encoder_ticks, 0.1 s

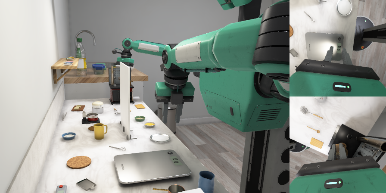R joints 83 106 -74 88 102 -91 -50, 363 -747 169, 20 13 -97, 55 -84 0, 11. L joints 110 41 -99 135 -74 68 -9, 371 76 157, -3 -25 -97, -99 17 -1, 30. Torso joints 515. Base. Camera 663 759 405, -28 -93 -23, -96 28 1
2996,3256,1204,3045,3211,1018,1475,11,3305,2514,920,3581,1203,2821,1948,30,515,0,0,2048

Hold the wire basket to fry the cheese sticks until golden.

2996,3256,1203,3044,3212,1018,1475,8,3305,2514,921,3580,1203,2821,1948,30,515,0,0,2048
